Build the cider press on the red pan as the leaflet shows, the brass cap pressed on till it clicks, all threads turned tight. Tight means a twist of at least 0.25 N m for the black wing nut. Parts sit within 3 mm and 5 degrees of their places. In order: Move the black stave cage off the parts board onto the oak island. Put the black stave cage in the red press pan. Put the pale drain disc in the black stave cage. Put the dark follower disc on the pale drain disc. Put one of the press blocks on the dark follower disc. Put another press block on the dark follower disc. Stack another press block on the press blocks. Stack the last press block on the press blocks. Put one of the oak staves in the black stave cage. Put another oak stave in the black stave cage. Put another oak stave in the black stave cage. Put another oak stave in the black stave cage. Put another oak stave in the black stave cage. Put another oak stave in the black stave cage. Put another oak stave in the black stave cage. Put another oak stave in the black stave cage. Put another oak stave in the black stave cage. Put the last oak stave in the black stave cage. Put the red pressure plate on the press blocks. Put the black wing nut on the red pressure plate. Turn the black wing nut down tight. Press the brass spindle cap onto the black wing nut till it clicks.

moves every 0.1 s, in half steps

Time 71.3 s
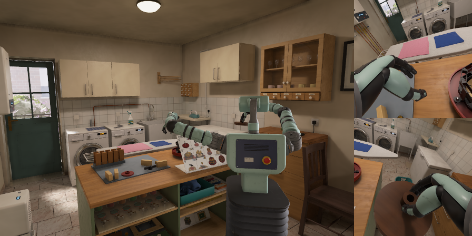C507 R643567723459591499497500600025t512520604i517558606m504558605e694540632 L477589710520591536587501450040t513487604i518434606m504435605e492557611

B503480567
B503479570
B504478572
B504478575
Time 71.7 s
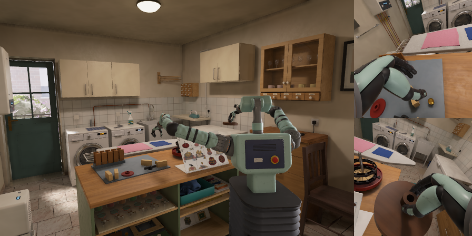C507 R616566725460591490475500597025t512520604i517558606m504558605e686540647 L457589677511591539596501470040t513487604i518434606m504435605e493557583

B504477578
B504476580
B504476581
Rt502521494 B504476583
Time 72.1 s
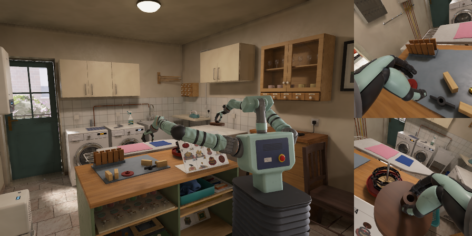C507 R586567721464591480452500588025t512520604i517558606m504558605e674540662 L444589634501591541600501495040t513487604i518434606m504435605e502557553

B504475583
B504475583
B505475584
B505475584
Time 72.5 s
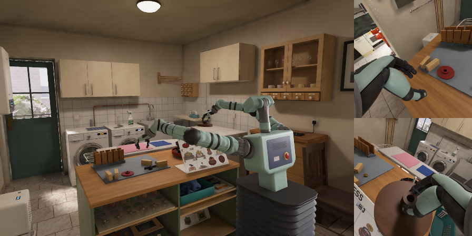C507 R557567709470591472431500572025t512520604i517558606m504558605e657540675 L442589588491591540598501521040t513487604i518434606m504435605e519557525

B504476582
B504476581
B504476579
B504477577
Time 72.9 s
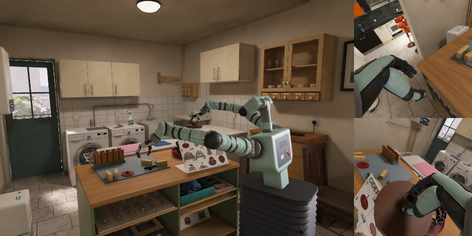C507 R533567690478591465415500553025t512520604i517558606m504558605e638540682 L451589545481591536590501544040t513487604i518434606m504435605e542557502

B504478575
B503479571
B503480568
B503481565
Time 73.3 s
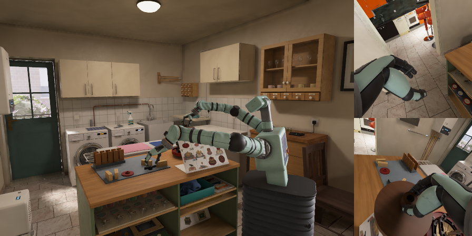C507 R516567669486591461406500533025t512520604i517558606m504558605e620540684 L468589510474591531578501563040t513487604i518434606m504435605e566557488

B503482561
B503483557
B502484552
B502485548
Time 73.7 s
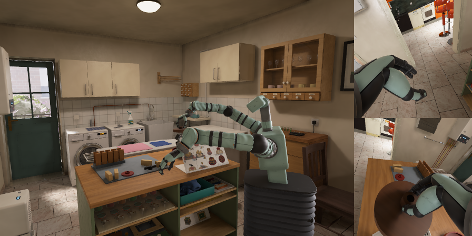C507 R506567651493591460401500517025t512520604i517558606m504558605e606540683 L486589486469591526566501575040t513487604i518434606m504435605e588557480

B502487543
B501489537
B501491532
B501492527
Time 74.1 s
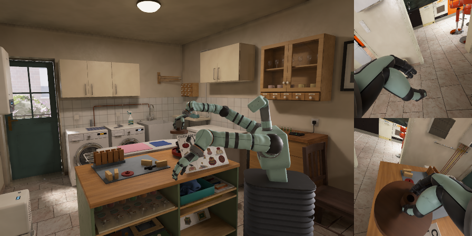C507 R502567638498591459400500505025t512520604i517558606m504558605e596540681 L500589472466591523557501582040t513487604i518434606m504435605e603557477

B501494521
B501496515
B500497509
hold
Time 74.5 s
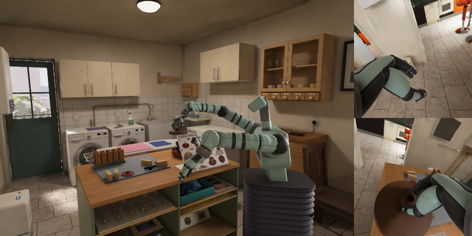C507 R500567633499591459400500501025t512520604i517558606m504558605e592540679 L506589467465591521554501584040t513487604i518434606m504435605e609557477

hold
hold
hold
hold
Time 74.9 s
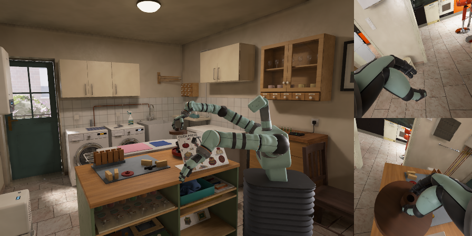C507 R501567633499591459400500501025t512520604i517558606m504558605e592540679 L506589467465591521554501584040t513487604i518434606m504435605e609557477

R510500533500506500500
R514502566500512500500
R519504589500516500500
R521506603500520500500
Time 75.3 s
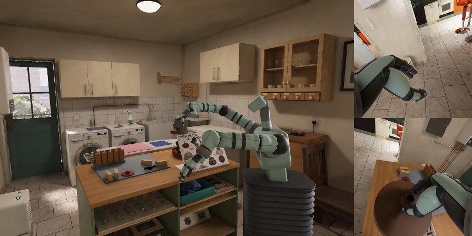C507 R503568648495591459401500512025t512520604i517558606m504558605e597539688 L506589467465591521554501584040t513487604i518434606m504435605e609557477

R521508607500522500500e536494553
R521508607500522500500e534494547
R521506607500522500500e535498545
R521508607500522500500
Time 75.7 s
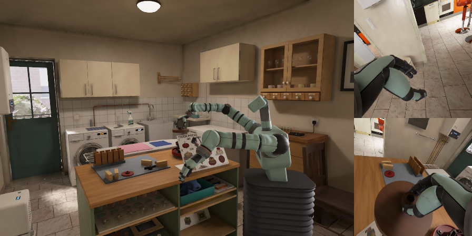C507 R506571672488591460404499529025t512520604i517558606m504558605e606538701 L506589467465591521554501584040t513487604i518434606m504435605e609558477

R521508607500522498500
R521508607500522498500
R519508607502522500500
R521508607502520500500
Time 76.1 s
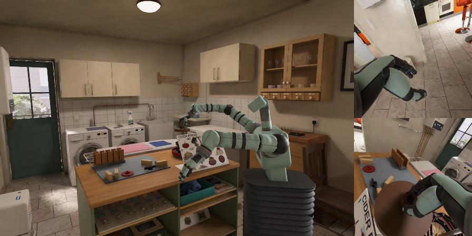C507 R510574696482591463410500544025t512520604i517558606m504558605e613540710 L506589467465591521554501584040t513487604i518434606m504435605e609557477

R521508607500522500500e519510523
R521508607500522500500e516510518
R519506605500522500500e512516518
R519508605500522500500e504516515
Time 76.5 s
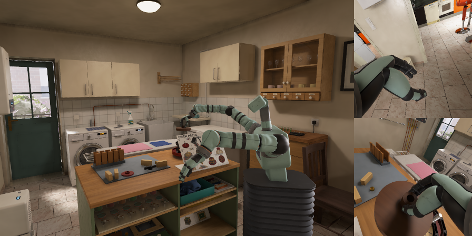C507 R514576720476591466419500558025t512520604i517558606m504558605e618543715 L506589467465591521554501584040t513487604i518434606m504435605e609558477

R521508607502522500500
R521510605502522500500
R519514603500522500500
R516520595500520500500
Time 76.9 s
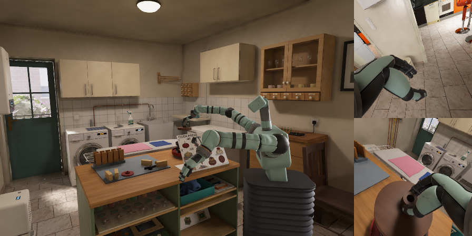C507 R517580743471591470429501571025t511520604i517558606m504558605e618547718 L506589467465591521554501584040t513487604i518434606m504435605e609557477

R514530568502514500500
R509534539502508500500
R506520517
hold
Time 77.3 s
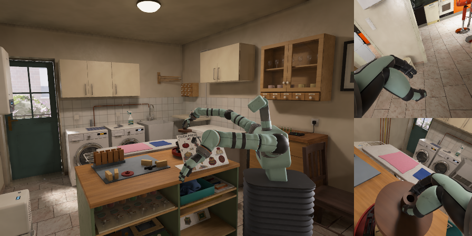C507 R518586752470591473433500574025t511520604i517558606m504558605e617552720 L506589467465591521554501584040t513487604i518434606m504435605e609558477

hold
hold
hold
hold
R502496498
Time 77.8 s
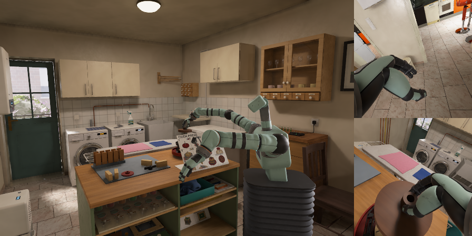C507 R518586751470591473433500574025t511520604i517558606m504558605e617552720 L506589467465591521554501584040t513487604i518434606m504435605e609557477

R500496498t504522494i500483494m500496499
hold
hold
hold
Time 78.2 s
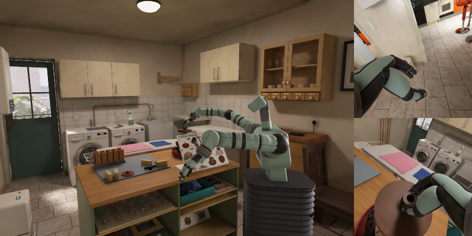C507 R518586751470591473433500574025t512520604i517558605m503558605e617552719 L506589467465591521554501584040t513487604i518434606m504435605e609557477

R506504497502502500500
R509512495
R506520497
R504528497e498504500
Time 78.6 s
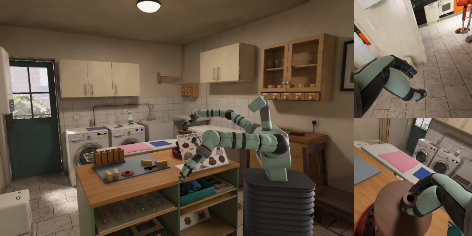C507 R518590750470592474434499575025t512520605i517558605m503558605e618552720 L506589467465591521554501584040t513487604i518434606m504435605e609557477

R502542498
R502556498
R502574498
R502588498
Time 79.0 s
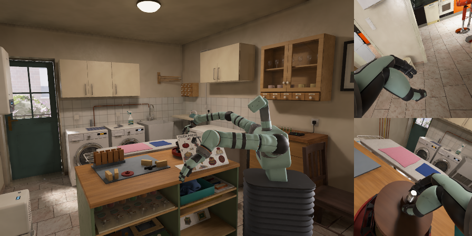C507 R518605750470592474434499575025t512520605i517558605m503558605e618555722 L506589467465591521554501584040t513487604i518434606m504435605e609558477

R504592500
R504590500e484534500
R502580498
R504564499
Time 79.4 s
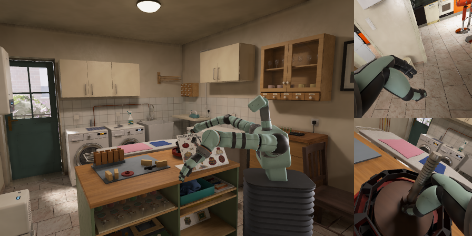C507 R518625750470592474434500575025t512520605i517558605m503558605e616563722 L506589467465591521554501584040t513487604i518434606m504435605e609557477

R504546499
R504528499
R504510500
hold
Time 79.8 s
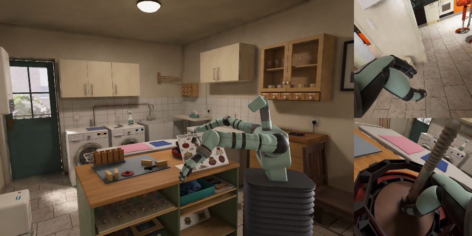C507 R518631750470592474434499575025t512520605i518558605m503558605e614566723 L506589467465591521554501584040t513487604i518434606m504435605e609557477

hold
R502498498
Rt502517495i500487496m500498499 Lt500498500i500502500m500502500
Rt501506499i500496499m500499500 Lt500494499i500505499m500502499
Rt500499500i500501500m500501500 Lt500498500i500502500m500501500
Rt500499500m500501500
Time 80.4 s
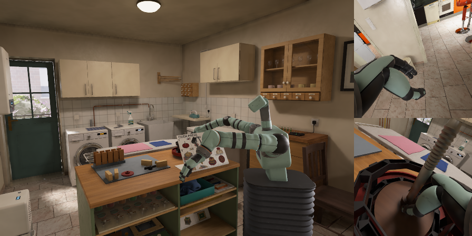C507 R518631750470592474434499575028t512518605i518560606m503559605e614566723 L506589467465591521554501584035t513484604i518437605m504436605e609557477

Rt500498500i500501500m500502500
Rt500498500i500502500m500503500
Rt500494500i500505500m500506501
Rt500494500i500507500m500509501
Rt500496500i500505500m500510500
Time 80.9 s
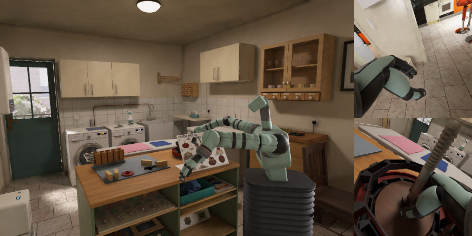C507 R518631750470592474434499575040t512512605i518566606m503565605e614566722 L506589467465591521554501584036t513485604i518437606m504436605e609557477

Rm500508500
R502494500m500505500 L501498504500502500500
R502468500 L502508516498510498500
R502438500m500498500 L500518532499518496500
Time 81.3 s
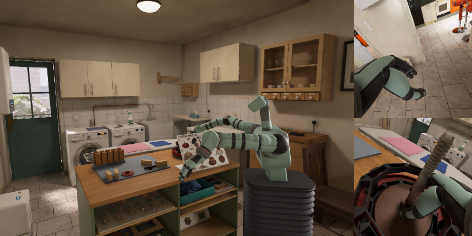C507 R518626750470592474434499575045t512511605i518567606m503571605e615565723 L506591470468592522558501581036t513485604i518437606m504436605e609557477

R504420500m500496500 L500528546497526496500
R504410499m500496500 L499534554497532496500
R504408499e507466493 L497536558497534494500
R504408499e503466490 L497538558497536494500
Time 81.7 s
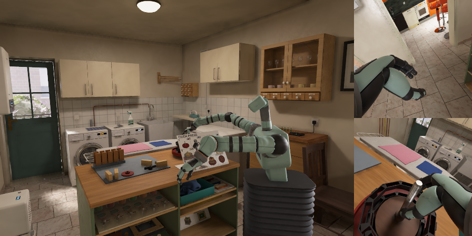C507 R518607750469592474434499575043t512511605i518567606m503567605e618558722 L505599482478594526576500565036t513485604i518437606m504436605e608558477

R502408498e503470488 L497536558497536494500
R511410493 L497534560497536494500
R538430470 L499536558497534494500
R567448448 L499536558497534494500
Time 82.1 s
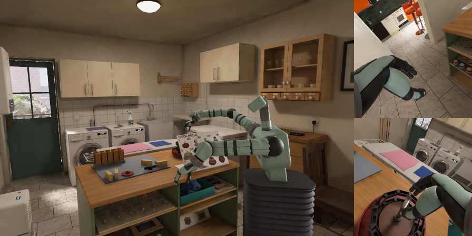C507 R523591746469592474434499575043t512511605i518567606m503567605e623549722 L504608495490596528590497543036t513485604i518437606m504436605e604560478

R581458435 L499536560497534494500
R583462432 L499536560497534494500
R583464434 L497536560497536494500
R581464433 L495536560497536494500
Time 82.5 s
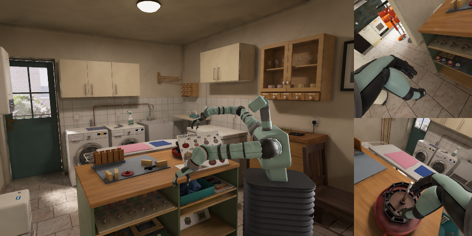C507 R541582731468591475434498575043t512511605i518567606m503567605e644545727 L503617508502597526598493517036t513485604i518437606m504436605e597563480

R579464433 L497538560497534494500
R576466437 L497538558497534494500
R565472446 L497536558497534496500
R549478460 L497534556497532496500
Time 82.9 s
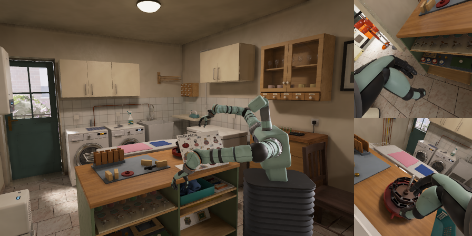C507 R556576719468591475434498575043t512511605i518567606m503567605e657549729 L503626521513597521599489491036t513485604i518437606m504436605e589568483

R527488479 L498528546497526496500e465514520
R509496493 L500518534496518498500
L500508518498510498500
hold
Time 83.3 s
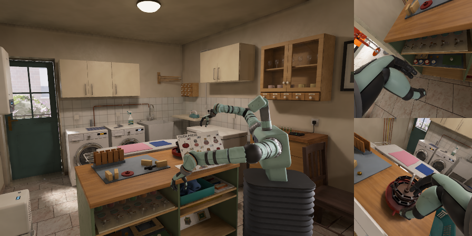C507 R558575717469592474434499575043t512511605i518567606m503567605e659550730 L502630528518597517597486479036t513485604i518437606m504436605e584570487

hold
hold
hold
hold
L502498498
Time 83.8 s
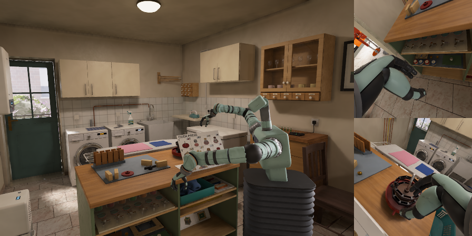C507 R558575717469592474434499575043t512511605i518567606m503567605e659550730 L502630527518597517597486479036t513485604i518437606m504436605e584571487

L502498496
hold
hold
hold
B501500498
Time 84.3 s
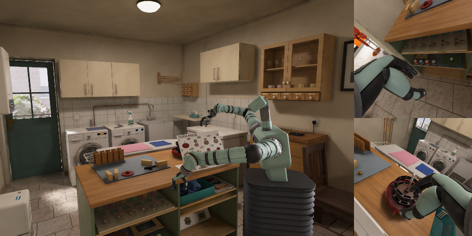C507 R558575717469592474434499575043t512511605i518567606m503567605e659550730 L502630527518597517597486479036t513485604i518437606m504436605e584571487

B503502490
R502498500 B506504479
B509506468
B511508458
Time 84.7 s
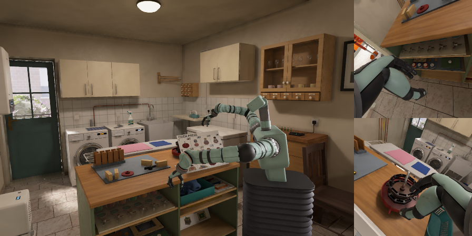C507 R563575722468592476439499579043t512511605i518567606m503567605e664550729 L496630536519597516595486473036t513485604i518437606m504436605e575571491

B514510449
B517511440
B519512433
B520513429
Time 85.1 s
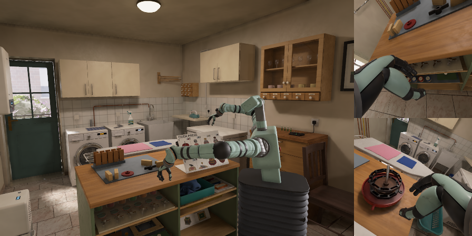C507 R578575735464592482454499589043t512511605i518567606m503567605e679550723 L479630564521597513589486457036t513485604i518437606m504436605e548571505

B521514426
B522514423
B522514423
B521513425
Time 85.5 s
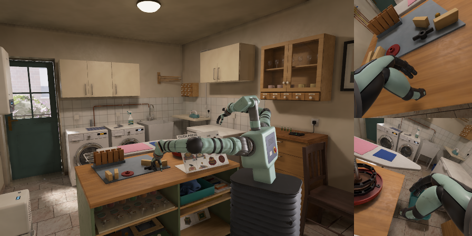C507 R601575747461592491476499597043t512511605i518567606m503567605e697550712 L464630604524597507576486437036t513485604i518437606m504436605e519571531

B520513428
B519512433
B517511439
B515510447
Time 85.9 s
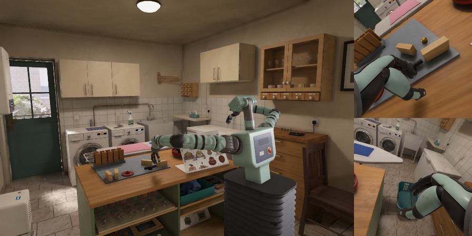C507 R624575753460592499496499600043t512511605i518567606m503567605e710550699 L460631642525597502562486423036t513485604i518437606m504436605e498571559

B512509456
B510507466
B507504476
B503502487
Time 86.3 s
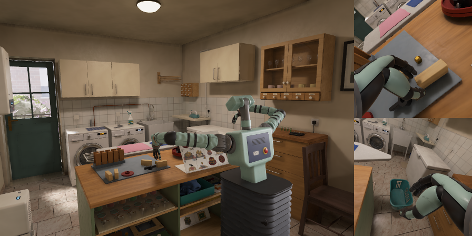C507 R636575755460592504507499600043t512511605i518567606m503567605e716550691 L461631662525597499553486416036t513485604i518437606m504436605e490570575

hold
hold
hold
hold
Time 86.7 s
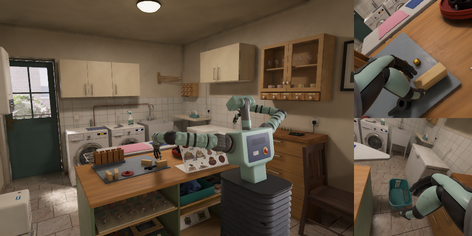C507 R638575754460592504508499600043t512511605i518567606m503567605e716550691 L462630663525597499552486416036t513485604i518437606m504436605e490570576

hold
L503520508
L504540517500502500500
L505544511
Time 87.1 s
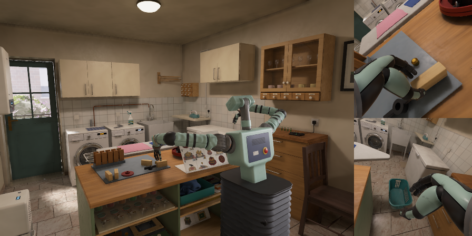C507 R637575754460592504508499600043t512511605i518567606m503567605e716550691 L462635665525597499552486416036t513485604i518437606m504436605e489573578

L504536502
L500518498
hold
L502498498
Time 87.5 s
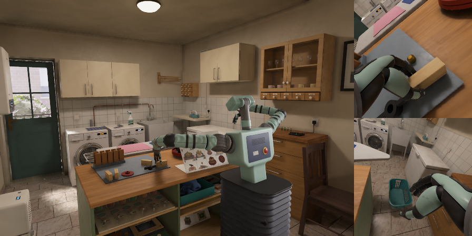C507 R637575754460592504508499600043t512511605i518567606m503567605e716550691 L462640665525597499551486415036t513485604i518437606m504436605e489575579

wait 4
L502496500
hold
hold
Lt500498500i500504500m500503500
Lt500492500i500506500m500509500
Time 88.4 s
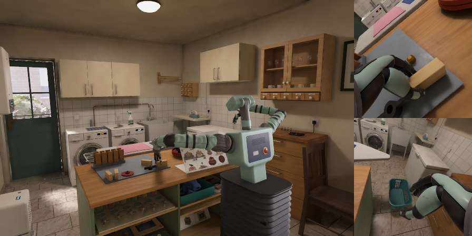C507 R637575754460592504508499600043t512511605i518567606m503567605e716550691 L462641666525597499551486415035t513485604i518438606m504437605e489575580

Lt500489500i500507500m500511500
Lt500493500i500507500m500506500
Lt500500499i500503499m500501499
Lt500494498i500505498m500503498
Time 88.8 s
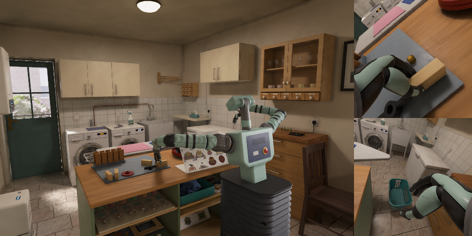C507 R637575755460592504508499600043t512511605i518567606m503567605e716550691 L462640666525597499551486415024t513480605i518444606m504443606e489575580

Lt501487496i500508497m500505498
Lt501483495i500510497m500505498
L502492498
R510496499500502500500 L502468498t501484496m500506498
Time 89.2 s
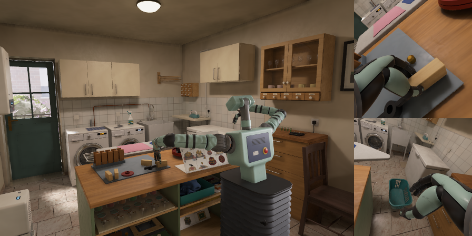C507 R637575754460592504508499600043t512511605i518567606m503567605e716550691 L462640666525597499551486415021t513478604i518445605m504444605e489575579

R516496500 L502440500
R514498500500502500500 L507418507
L516408518
L533418540500496500500
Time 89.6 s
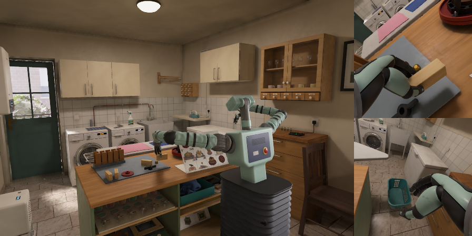C507 R639575755460592504510499600043t512511605i518567606m503567605e717551690 L464624668525597499552486415021t513478604i518444605m504444605e489570579

L549434561502494498500
L556446571502496498500e503480557
L559452576502496500500
L561454576502494500500
